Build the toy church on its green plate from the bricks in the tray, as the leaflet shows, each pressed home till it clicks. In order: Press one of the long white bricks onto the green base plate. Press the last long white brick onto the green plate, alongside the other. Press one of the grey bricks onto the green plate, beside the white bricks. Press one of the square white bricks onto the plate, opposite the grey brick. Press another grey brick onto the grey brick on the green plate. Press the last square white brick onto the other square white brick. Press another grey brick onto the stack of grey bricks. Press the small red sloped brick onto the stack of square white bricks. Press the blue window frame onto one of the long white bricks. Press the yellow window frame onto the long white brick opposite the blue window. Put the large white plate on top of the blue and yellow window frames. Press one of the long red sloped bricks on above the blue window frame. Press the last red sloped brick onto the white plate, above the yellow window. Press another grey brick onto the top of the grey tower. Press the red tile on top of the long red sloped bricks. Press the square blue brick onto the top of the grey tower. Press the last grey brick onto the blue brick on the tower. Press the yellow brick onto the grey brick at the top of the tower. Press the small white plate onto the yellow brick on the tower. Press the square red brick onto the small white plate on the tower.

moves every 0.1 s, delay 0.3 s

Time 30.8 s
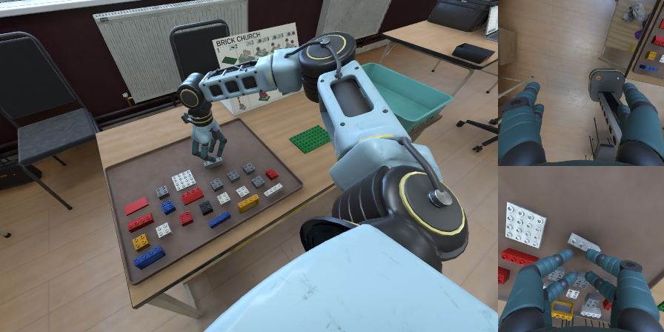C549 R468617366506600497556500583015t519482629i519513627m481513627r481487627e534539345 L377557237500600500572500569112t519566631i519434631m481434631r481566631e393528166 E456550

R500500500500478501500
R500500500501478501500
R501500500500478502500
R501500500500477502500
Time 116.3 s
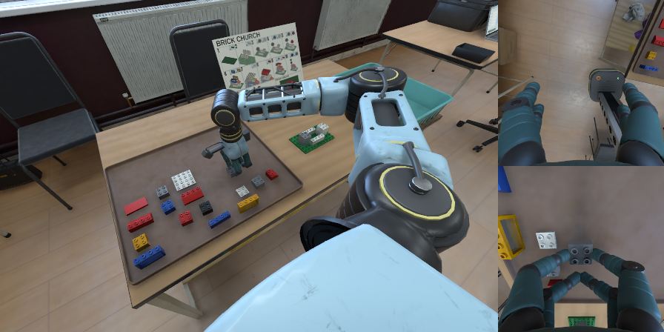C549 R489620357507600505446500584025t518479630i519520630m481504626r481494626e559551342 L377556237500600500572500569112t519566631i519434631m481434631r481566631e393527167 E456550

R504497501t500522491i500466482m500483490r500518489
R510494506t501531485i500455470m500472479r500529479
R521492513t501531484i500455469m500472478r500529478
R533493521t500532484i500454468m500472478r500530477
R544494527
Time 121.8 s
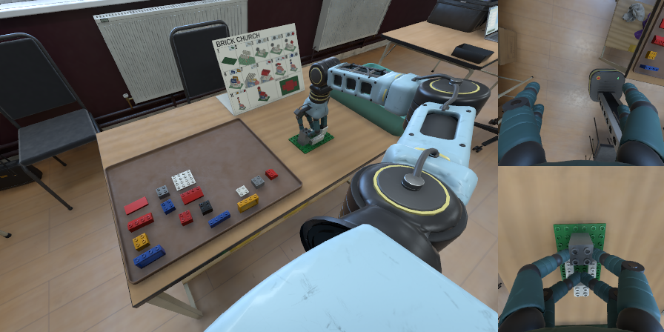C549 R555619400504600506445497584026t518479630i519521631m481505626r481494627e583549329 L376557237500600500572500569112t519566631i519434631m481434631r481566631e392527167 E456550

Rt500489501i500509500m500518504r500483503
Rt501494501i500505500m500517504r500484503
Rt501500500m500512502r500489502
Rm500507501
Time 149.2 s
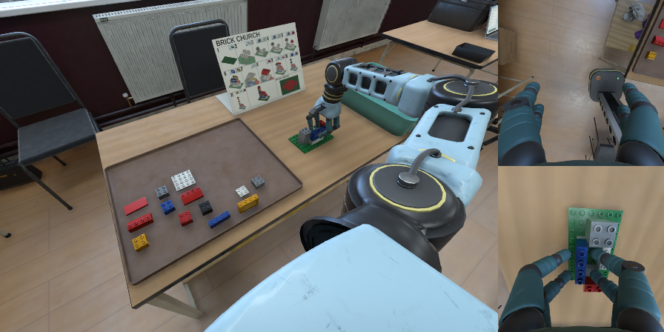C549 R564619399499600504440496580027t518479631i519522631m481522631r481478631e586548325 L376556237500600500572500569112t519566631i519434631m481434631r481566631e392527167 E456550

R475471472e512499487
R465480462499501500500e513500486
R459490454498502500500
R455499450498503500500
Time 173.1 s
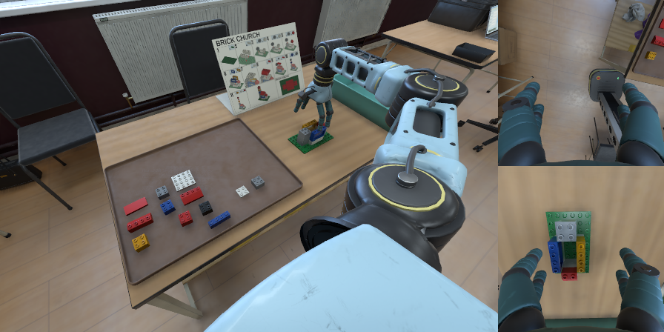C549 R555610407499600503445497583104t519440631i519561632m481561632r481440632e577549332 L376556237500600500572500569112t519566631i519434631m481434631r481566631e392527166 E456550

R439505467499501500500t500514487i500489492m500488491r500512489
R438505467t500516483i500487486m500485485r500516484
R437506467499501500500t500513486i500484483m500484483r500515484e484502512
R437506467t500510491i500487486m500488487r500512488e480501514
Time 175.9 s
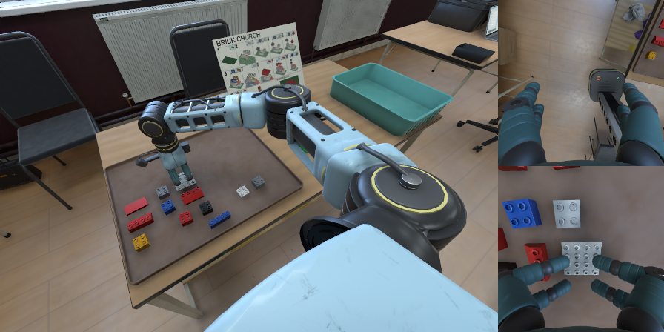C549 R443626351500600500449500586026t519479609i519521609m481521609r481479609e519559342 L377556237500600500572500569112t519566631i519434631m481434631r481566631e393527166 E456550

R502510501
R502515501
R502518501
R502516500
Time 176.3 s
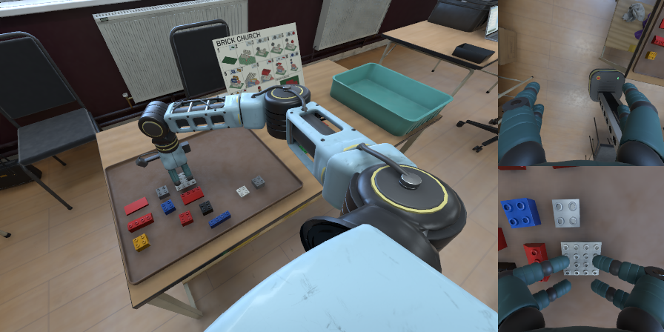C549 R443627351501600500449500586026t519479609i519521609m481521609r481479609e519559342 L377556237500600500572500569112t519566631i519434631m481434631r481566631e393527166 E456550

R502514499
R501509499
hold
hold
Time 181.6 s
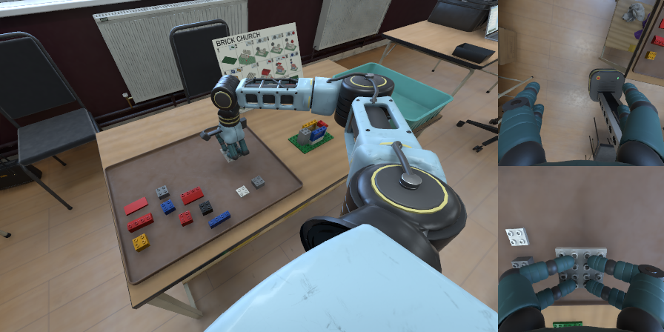C549 R487619371500600500448500585014t519485609i519515609m481514609r481485610e556554343 L377556237500600500572500569112t519566631i519434631m481434631r481566631e393527166 E456550

R564492528
R564492528500498500500
R564492527
R564492527
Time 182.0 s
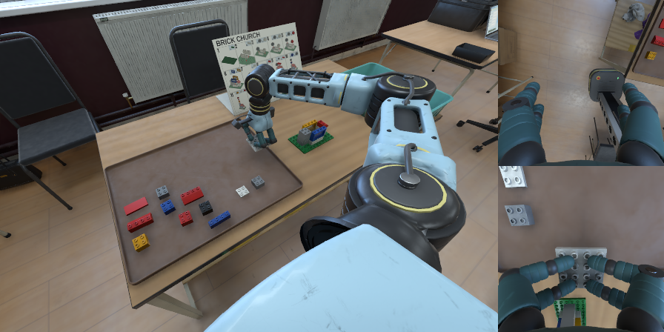C549 R508616381500600500447500585014t519485609i519515609m481514609r481485610e569552337 L377556237500600500572500569112t519566631i519434631m481434631r481566631e393527166 E456550

R564491527501499499500
R564492527
R562492527501499499500
R559494525
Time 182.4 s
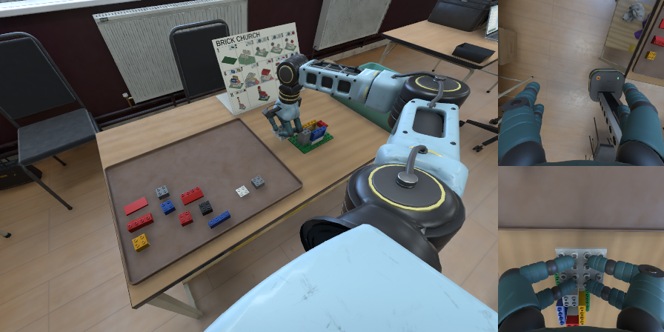C549 R530614390499600500445500584014t519485609i519515609m481514609r481485610e578550332 L376556237500600500572500569112t519566631i519434631m481434631r481566631e393527166 E456550

R551499522
R541506517
R526512511
R514515505
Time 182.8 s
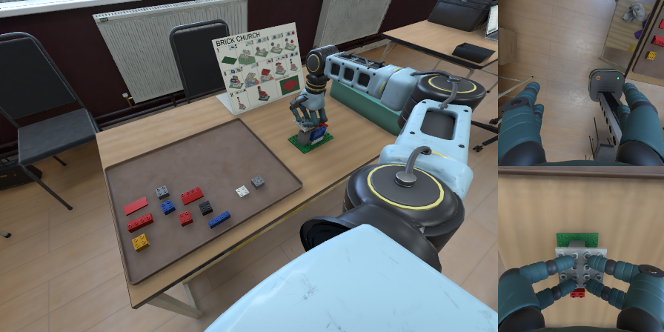C549 R551612400500600500444499583014t519485609i519515609m481514609r481485610e581549329 L376556237500600500572500569112t519566631i519434631m481434631r481566631e392527166 E456550

R505512501
Ri500495497m500494496r500506496
Rt500503498i500496498m500495497r500505497
hold
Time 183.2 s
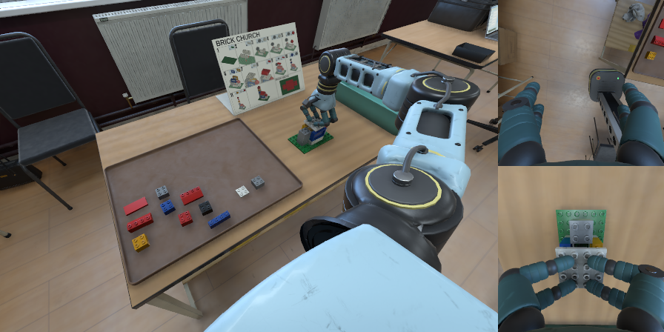C549 R560616403500600500444500583014t519485609i519515609m481514609r481485610e580549330 L376556237500600500572500569112t519566631i519434631m481434631r481566631e392527166 E456550

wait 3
R499499499
hold
R499499498
hold
hold
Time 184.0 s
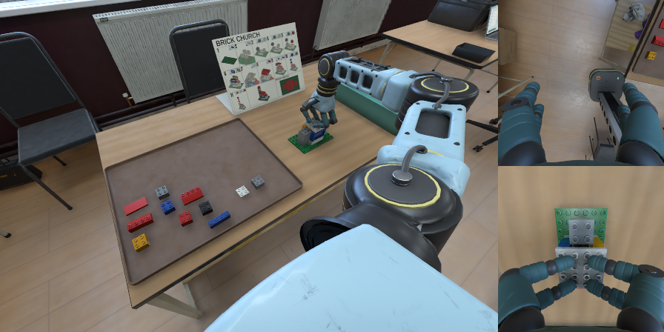C549 R560617404500600501444499583014t519485609i519515609m481514609r481485610e580549330 L376556237500600500572500569112t519566631i519434631m481434631r481566631e392527166 E456550

R500499499
hold
R500499499499500500500
R500500500497499500500
R500501500496499500500
hold
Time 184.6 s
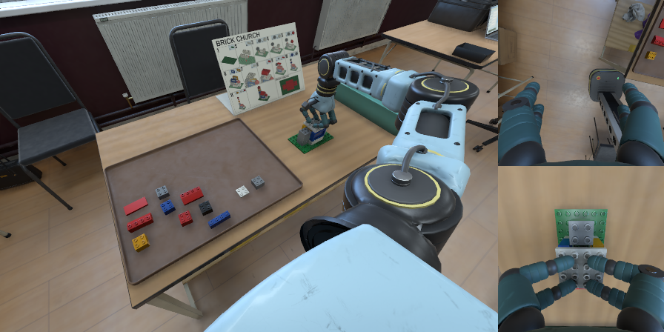C549 R560617403500600501444499583014t519485609i519515609m481514609r481485610e580549330 L376556237500600500572500569112t519566631i519434631m481434631r481566631e392527166 E456550

R500502499
hold
R500501498
hold
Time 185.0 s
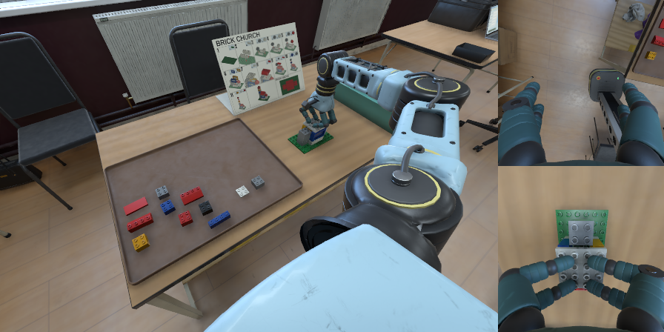C549 R560617404500600497444503583014t519485609i519515609m481514609r481485610e578550332 L376556237500600500572500569112t519566631i519434631m481434631r481566631e392527166 E456550

Rt500504497r500506496
hold
Ri500495497
Ri500494497m500494496r500507495
R500501499t500505497
R500502499
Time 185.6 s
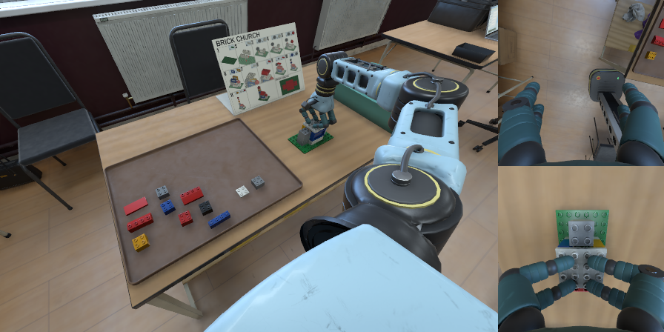C549 R560618404500600497444502583014t519485609i519515609m481514609r481485610e578550332 L376556237500600500572500569112t519566631i519434631m481434631r481566631e392527167 E456550

R500505499
R500507499
R500508499
R501510500
R501512500
R501513500
R501514500
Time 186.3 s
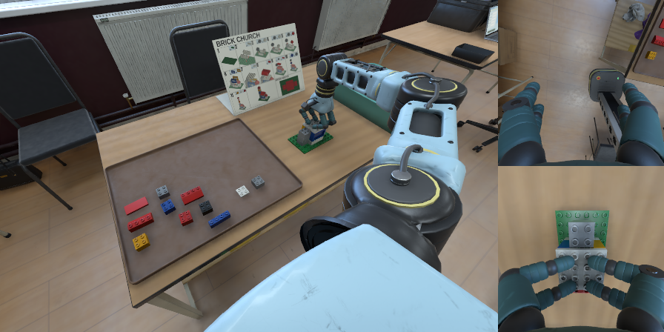C549 R560619404500600497444502583014t519485609i519516609m481514608r481486608e578551333 L376557237500600500572500569112t519566631i519434631m481434631r481566631e393527167 E456550

R501514500499500499500
hold
hold
R501508500t500503499i500495498m500495498r500505498
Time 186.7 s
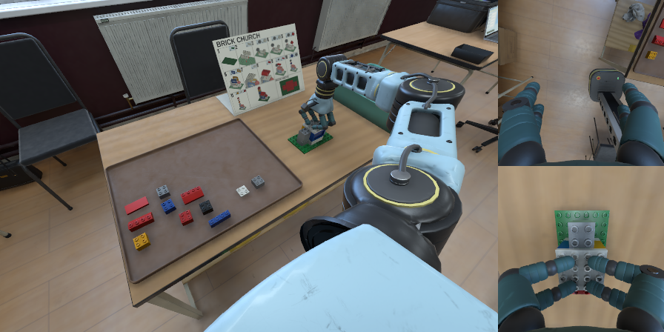C549 R560619405500600498444502583014t519485608i519516608m481514608r481486608e578551334 L376557237500600500572500569112t519566631i519434631m481434631r481566631e393527168 E456550

R501503500t500501500i500498500m500498500r500502500
R501499500t500499500i500501500m500501500r500499500
R501497500t500497500i500503500m500504500r500497500
R501496500t500495500i500505500m500505500r500495500
hold
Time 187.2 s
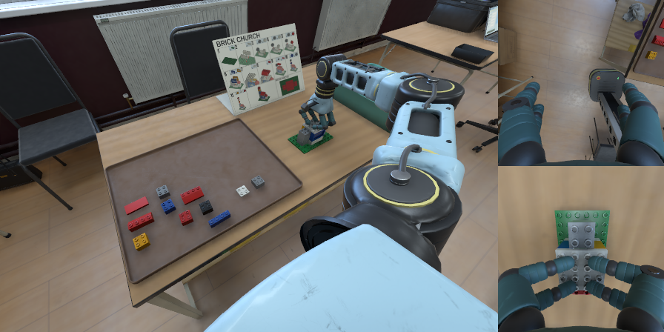C549 R560619404500600497444503583015t519485608i519516607m481514608r481486608e578551333 L376557237500600500572500569112t519566631i519434631m481434631r481566631e393527167 E456550

Rm500503500
R500497499i500501501m500502501r500497500
R500493499t500499501m500502501
R500487499t500499501i500501501
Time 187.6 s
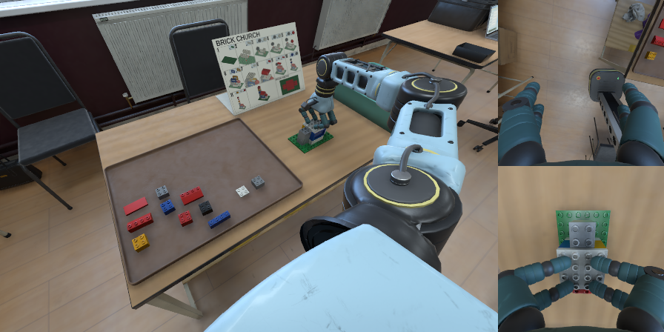C549 R560618403501600497444503583023t519481608i519519607m481518608r481482608e578551332 L376556237500600500572500569112t519566631i519434631m481434631r481566631e392527166 E456550

R500481499i500501501r500499501
R500478499
R500483498
hold
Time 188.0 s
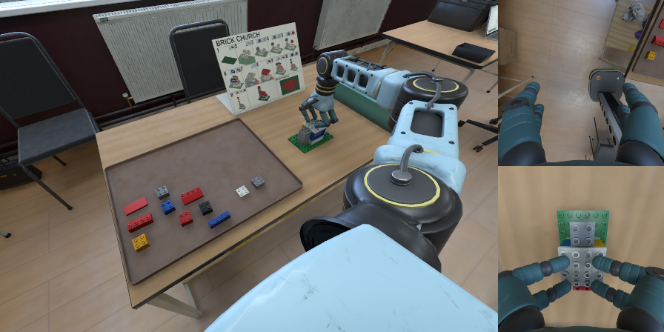C549 R560617404501600497444503583025t519479608i519521608m481520608r481479608e578550332 L376556237500600500572500569112t519566631i519434631m481434631r481566631e392527166 E456550

Rm500501501
hold
R500499499
hold
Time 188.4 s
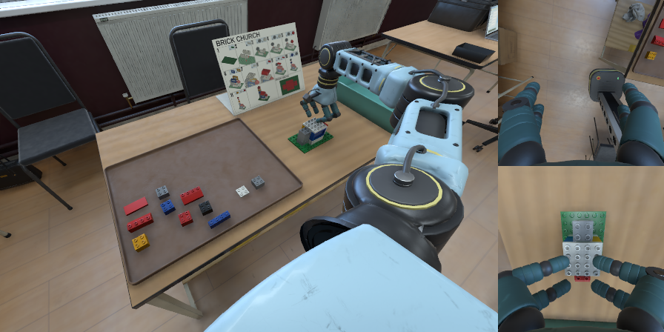C549 R560611404501600497444503583026t519479609i519521609m481521608r481479609e579549331 L376556237500600500572500569112t519566631i519434631m481434631r481566631e392527167 E456550

Rt500498503i500502503m500502502r500498502
Rt500488513i500511513m500511512r500489512
Rt500474521i500527522m500527521r500473521
Rt500462518i500536519m500536519r500464519
Rt500468509i500533511m500533511r500467511
Rm500520503r500480503
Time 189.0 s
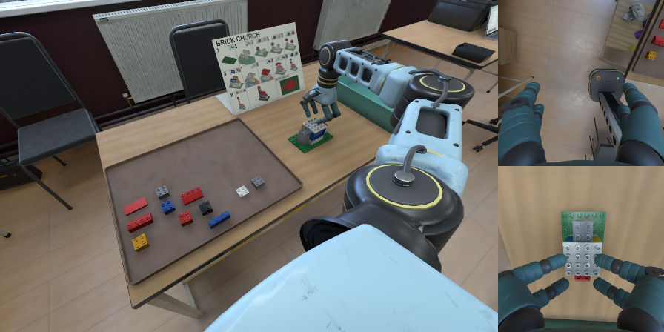C549 R560611403501600497444503583039t519472618i519527616m481527616r481473616e579549331 L376556237500600500572500569112t519566631i519434631m481434631r481566631e392527166 E456550

Ri500511500m500511500r500489500
Ri500504499
Rt500499500
R498496498t500512500i500489500m500488500r500511500
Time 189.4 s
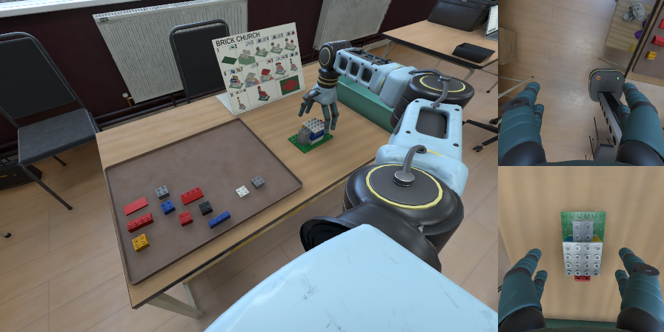C549 R560611403501600497444503583112t519435631i519563632m481563632r481437632e579549331 L376556237500600500572500569112t519566631i519434631m481434631r481566631e392527166 E456550

R493491495t500512500r500512500
R483490488500499500500t500510499i500489499r500511499
R468495480500497500500t500510499i500490499m500491499r500510499
R457501474500492500500t500504499i500490499m500491499r500510499
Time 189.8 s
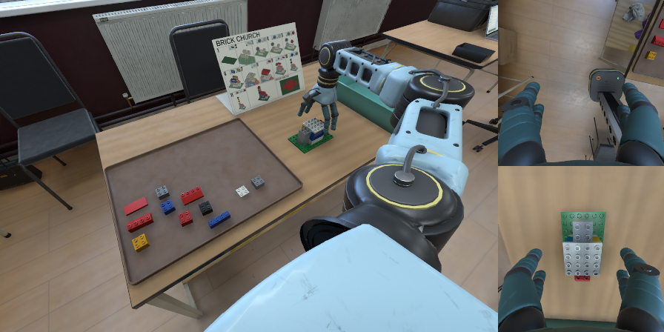C549 R559610403501600497444503583103t519441632i519561632m481561632r481439632e579549331 L376556237500600500572500569112t519566631i519434631m481434631r481566631e392527166 E456550

R452504470501486500500t500505500i500495500m500496500r500505500
R451505469501481500500t500503500i500496500m500496500r500504500
R452505470501479500500t500508501i500492501m500492501r500508501
R453505470501478500500t500502500i500498500m500497500r500502500
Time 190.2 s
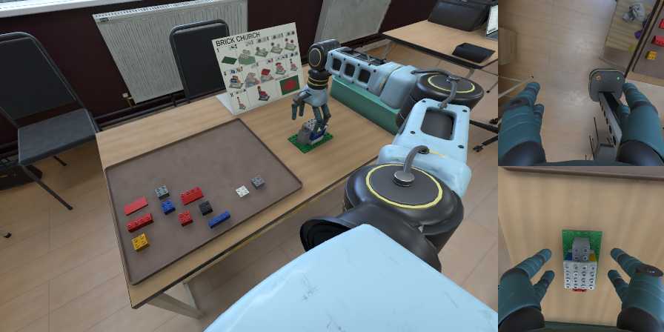C549 R546609396502600498438503578080t519451631i519548631m481548631r481452631e581548330 L376556237500600500572500569112t519566631i519434631m481434631r481566631e392527167 E456550

R453505471501477500500
R453504471501477500500
R454504471500477500500
R454504471501477500500i500501500
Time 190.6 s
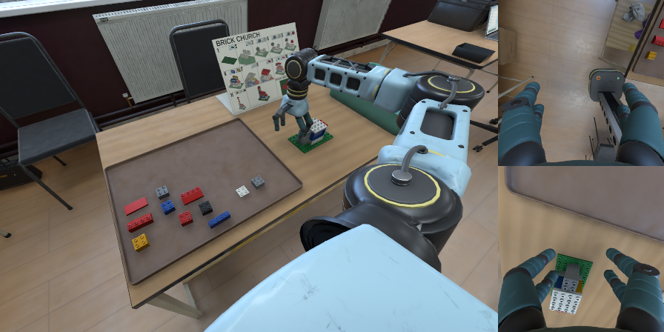C549 R532611388503600500422502563071t519456631i519544631m481544632r481456631e581549330 L376556237500600500572500569112t519566631i519434631m481434631r481566631e392527167 E456550

R455505471501477500500
R454505471501478501500
R454505471501478501500e480505513
R454505472501478501500
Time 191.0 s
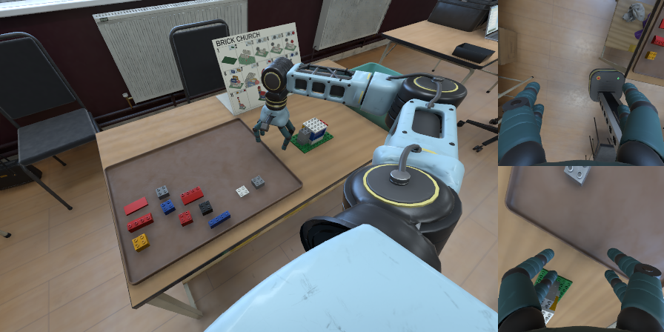C549 R516613378503600502408502539074t519455631i519545631m481545631r481455631e577550332 L376556237500600500572500569112t519566631i519434631m481434631r481566631e393527167 E456550

R455504472501477501500
R455504472501477501500
R455504472501477501500
R455505471501478501500
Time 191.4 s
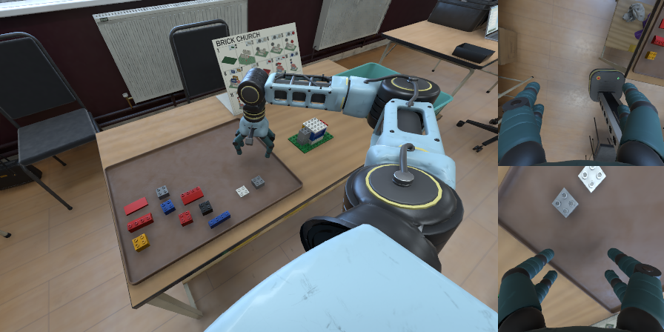C549 R500615369502600505401501514075t519455631i519545631m481545631r481455631e571552337 L377556237500600500572500569112t519566631i519434631m481434631r481566631e393527166 E456550

R455505472502478501500
R454505471502477501500e464506510
R454504472502477502500
R454504471501478502500
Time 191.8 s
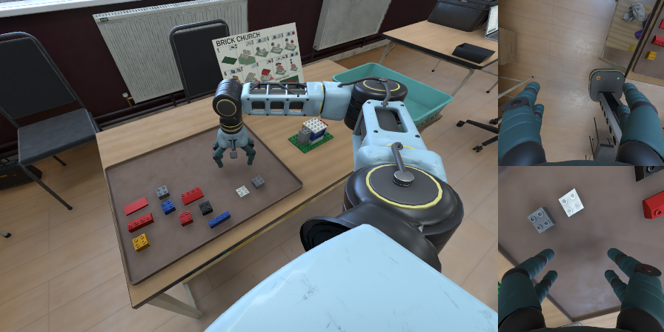C549 R485616360500600506401501487075t519455631i519545631m481545631r481455631e561555341 L377556237500600500572500569112t519566631i519434631m481434631r481566631e393527166 E456550

R454505471501479502500
R455505472501482501500
R458505473500487501500
R464504477500493501500
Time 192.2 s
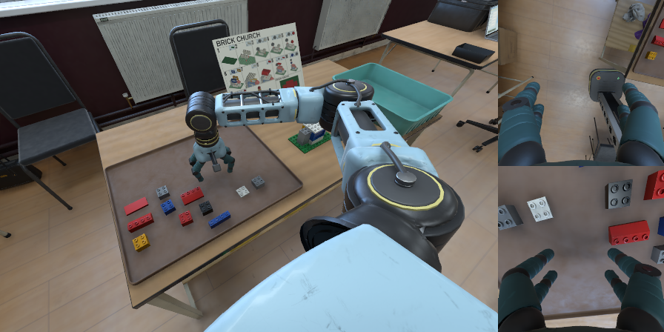C549 R469618350497600508408501461075t519455631i519545631m481545631r481455631e548558344 L377557237500600500572500569112t519566631i519434631m481434631r481566631e393527166 E456550

R473505482500497501500
R483505489
R491503494
hold
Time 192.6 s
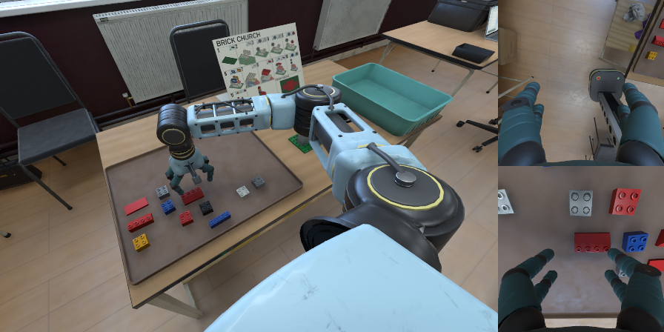C549 R455620342496600508414500448075t519455631i519545631m481545631r481455631e534561345 L377557237500600500572500569112t519566631i519434631m481434631r481566631e393527166 E456550

R500500499
hold
hold
hold
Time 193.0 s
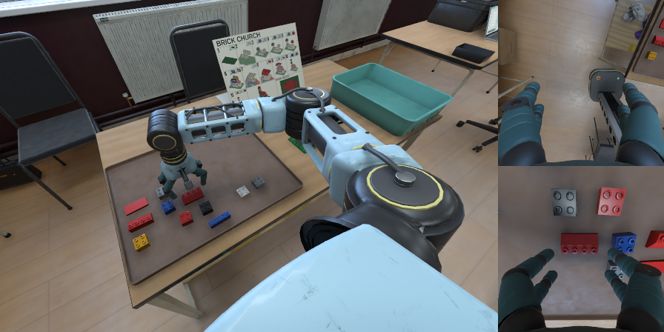C549 R451621340495600508415500448075t519455631i519545631m481545631r481455631e530562344 L377557237500600500572500569112t519566631i519434631m481434631r481566631e393527166 E456550

hold
R502500501
R503500501
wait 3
R501505500
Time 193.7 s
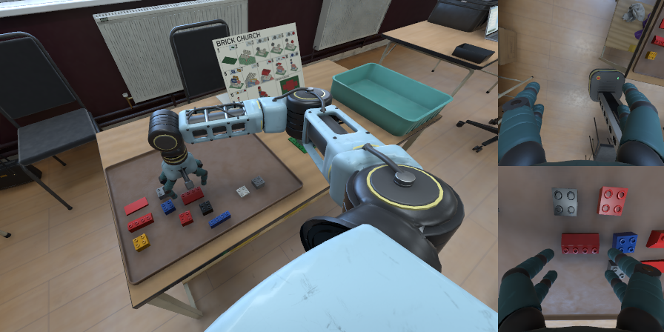C549 R451621340495600508415500448075t519455631i519545631m481545631r481455631e530562344 L377557237500600500572500569112t519566631i519434631m481434631r481566631e393527166 E456550

R501512500
R501516499
R501516499
R501513499
R502510500
